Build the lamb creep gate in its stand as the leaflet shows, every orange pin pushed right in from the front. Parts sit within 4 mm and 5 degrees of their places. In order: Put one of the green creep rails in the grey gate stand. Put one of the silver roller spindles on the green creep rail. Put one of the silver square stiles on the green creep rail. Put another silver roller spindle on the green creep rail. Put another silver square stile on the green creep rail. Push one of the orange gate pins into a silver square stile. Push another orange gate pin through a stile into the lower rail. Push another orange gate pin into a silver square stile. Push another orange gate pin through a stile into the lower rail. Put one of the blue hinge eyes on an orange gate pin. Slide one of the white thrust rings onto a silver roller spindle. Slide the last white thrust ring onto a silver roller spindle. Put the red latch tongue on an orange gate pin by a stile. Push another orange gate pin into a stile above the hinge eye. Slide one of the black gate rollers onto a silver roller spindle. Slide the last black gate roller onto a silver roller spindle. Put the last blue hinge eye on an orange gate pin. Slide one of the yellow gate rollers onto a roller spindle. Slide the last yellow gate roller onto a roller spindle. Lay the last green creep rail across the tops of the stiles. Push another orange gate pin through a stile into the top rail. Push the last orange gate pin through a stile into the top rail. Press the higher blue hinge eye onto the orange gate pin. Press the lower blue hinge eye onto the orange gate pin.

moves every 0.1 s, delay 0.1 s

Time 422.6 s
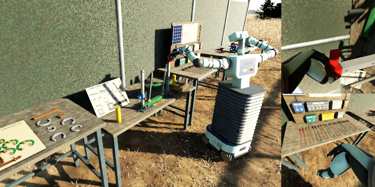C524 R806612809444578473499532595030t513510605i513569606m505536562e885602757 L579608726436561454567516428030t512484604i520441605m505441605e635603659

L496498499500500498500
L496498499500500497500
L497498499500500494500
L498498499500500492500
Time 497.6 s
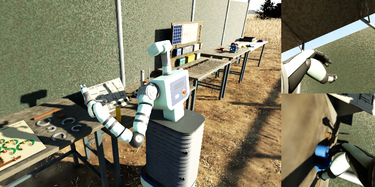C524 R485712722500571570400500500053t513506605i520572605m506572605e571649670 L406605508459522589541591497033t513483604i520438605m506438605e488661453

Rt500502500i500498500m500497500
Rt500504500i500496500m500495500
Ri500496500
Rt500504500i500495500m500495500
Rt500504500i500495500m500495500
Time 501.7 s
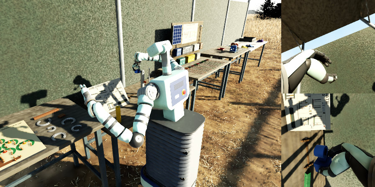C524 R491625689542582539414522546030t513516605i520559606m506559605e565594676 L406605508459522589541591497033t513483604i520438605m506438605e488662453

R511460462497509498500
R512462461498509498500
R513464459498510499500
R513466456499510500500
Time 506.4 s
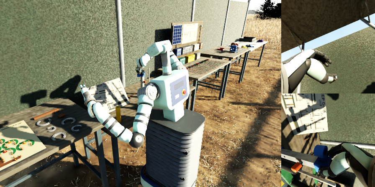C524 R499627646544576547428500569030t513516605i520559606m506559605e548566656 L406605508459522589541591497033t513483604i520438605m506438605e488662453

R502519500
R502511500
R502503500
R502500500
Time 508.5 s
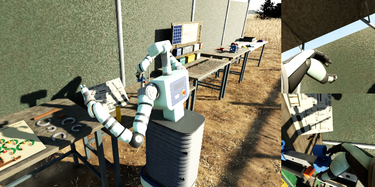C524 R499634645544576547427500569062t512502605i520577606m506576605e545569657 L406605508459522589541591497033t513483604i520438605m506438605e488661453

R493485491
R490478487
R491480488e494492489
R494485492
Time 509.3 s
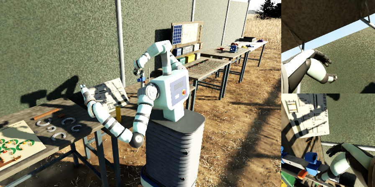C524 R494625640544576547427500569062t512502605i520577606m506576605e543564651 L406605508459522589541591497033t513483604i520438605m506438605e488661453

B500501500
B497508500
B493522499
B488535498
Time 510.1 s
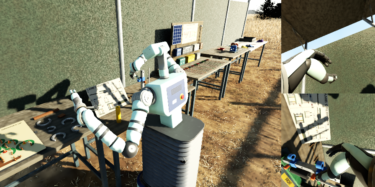C524 R484625614545576547428500569062t512502605i520577606m506576605e533563626 L395606483460521589541591497033t513483604i520438605m506438605e477661428

B489531499
R504500507 B494517500
hold
hold
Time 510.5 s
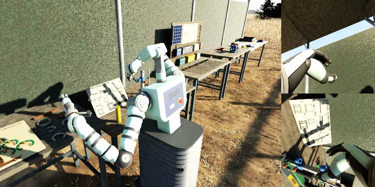C524 R480625606545576547428500570062t512502605i520577606m506576605e530564618 L392605475460522589541591496033t513483604i520438605m506438605e473661419

hold
hold
hold
hold
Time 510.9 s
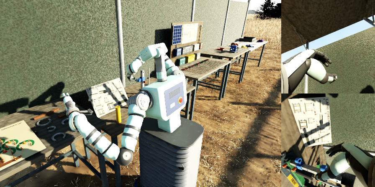C524 R481625607545576547428500569062t512502605i520577606m506576605e529563617 L392605476460522589541591496033t513483604i520438605m506438605e473661420

hold
hold
hold
hold
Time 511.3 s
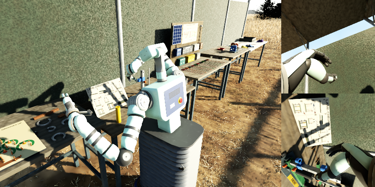C524 R481625607545577546428500570062t512502605i520577606m506576605e530564618 L392605476460522589541591496033t513483604i520438605m506438605e473661420

R501501499497500503500
R501505500494500506500
R501510503490499508500
R500513504487499511500
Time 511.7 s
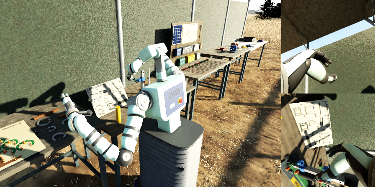C524 R480628607538584540428500569062t512502605i520577606m506576605e533567623 L392605475460522589541591496033t513483604i520438605m506438605e473661420

R499514503486499512500
R498513502486499512500
R498514501486500512500e516530524
R498515501486500512500
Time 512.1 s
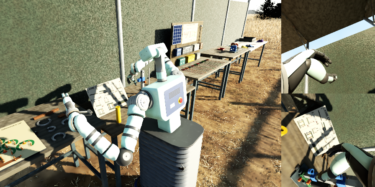C524 R478635607521596521427501568062t512502605i520577606m506576605e540579633 L392605476460522589541591496033t513483604i520438605m506438605e473661420

R496515501486499512500
R496515501486499512500
R496516500486500512500
R494517500486500512500
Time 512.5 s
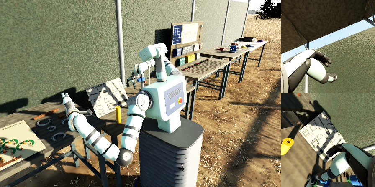C524 R475643607503600500426502567062t512502605i520577606m506576605e548591641 L392605476460522589541591496033t513483604i520438605m506438605e473661420

R493517500486500512500
R493517499486500512500
R492518498486500512500
R491519498486500512500
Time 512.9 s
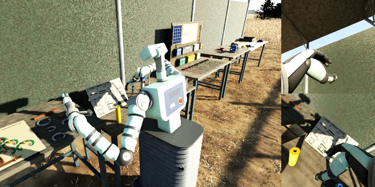C524 R471651606484596479426503567062t512502605i520577606m506576605e555605645 L392605476460522589541591496033t513483604i520438605m506438605e473661420

R491519498486501512500
R490519497486501512500
R489520496487501513500
R489521495487501513500
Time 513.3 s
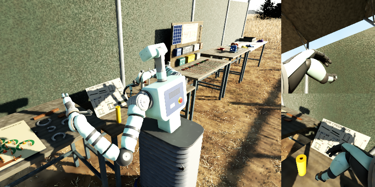C524 R465660604467586460426503567062t512502605i520577606m506576605e560619645 L392605476460522589541591496033t513483604i520438605m506438605e473661420

R489523494486501513500
R488523494486501513500
R489524493487501513500
R489526492487501513500
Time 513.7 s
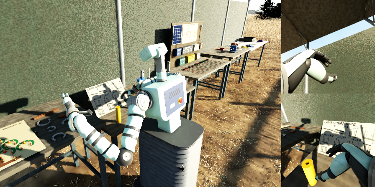C524 R459671601451568445426502568062t512502605i520577606m506576605e564637642 L392605476460522589541591496033t513483604i520438605m506438605e473661420

R491528492487502513500
R494528492488502513500
R498524493490502511500
R500518495493502508500
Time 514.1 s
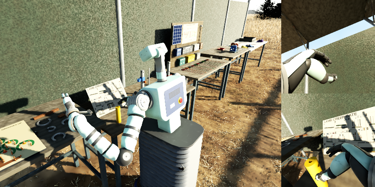C524 R455682597439547436428501569062t512502605i520577606m506576605e568657632 L392605476460522589541591496033t513483604i520438605m506438605e473661420

R501510497496501504500
hold
R501499500
hold
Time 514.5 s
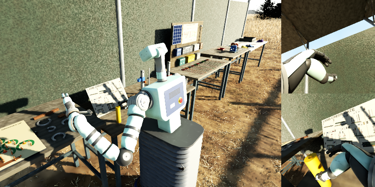C524 R455685596437542435428501570062t512502605i520577606m506576605e570661629 L392605476460522589541591496033t513483604i520438605m506438605e473661420

hold
hold
R500498500
hold
hold
R501498500
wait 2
R494504491500500501500
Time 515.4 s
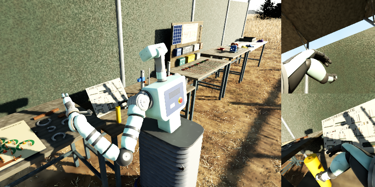C524 R454685596437542435428501570062t512502605i520577606m506576605e569661629 L392605476460522589541591496033t513483604i520438605m506438605e473661420

R487510483
R485510482e483514487
R486508484e484510489
R490506489
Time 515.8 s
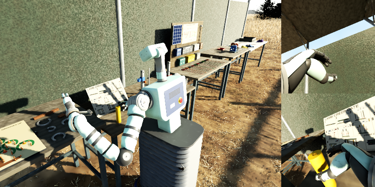C524 R448689590437542435428500569062t512502605i520577606m506576605e562668624 L392605476460522589541591496033t513483604i520438605m506438605e473661420

R495503493
hold
R501499499
hold
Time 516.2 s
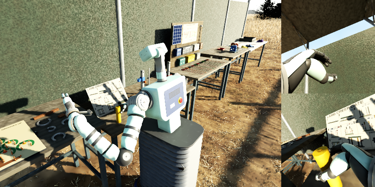C524 R446691587437542435428500569062t512502605i520577606m506576605e561669622 L392605476460522589541591496033t513483604i520438605m506438605e473661420

hold
Rt500501500i500498500m500497500
Rt500503500i500496500m500495500
hold
Rt500503500i500496500m500495500
Rt500503500i500496500m500495500
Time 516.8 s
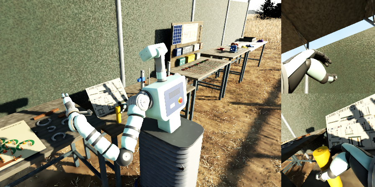C524 R446691587437542435428500570056t513504605i520573606m506572605e561669622 L392605476460522589541591496033t513483604i520438605m506438605e473661420

Ri500496500m500495500
Rt500503500i500496500m500495500
Rt500503500i500495500m500495500
Rt500503500i500495500m500495500
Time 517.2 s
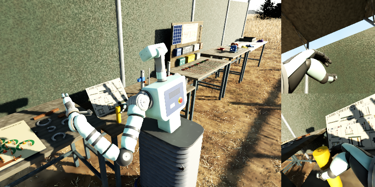C524 R446691587437542435428500570047t513507605i520568606m506566605e561669622 L392605476460522589541591496033t513483604i520438605m506438605e473661420

Rt500503500i500495500m500501500
Rt500504500i500494500
Rt500504500i500494500
Rt500504500i500494500
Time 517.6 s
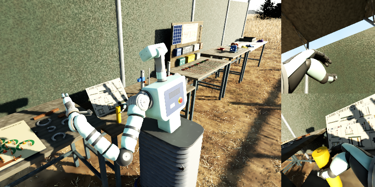C524 R446691587437542435428500570040t513511605i520562606m506565605e561669622 L392605476460522589541591496033t513483604i520438605m506438605e473661420

Ri499498499m499498499
Rt501509499i499496499m499495499
Rt501515497i499493498m500493498
Rt501515497i499491498m500494499
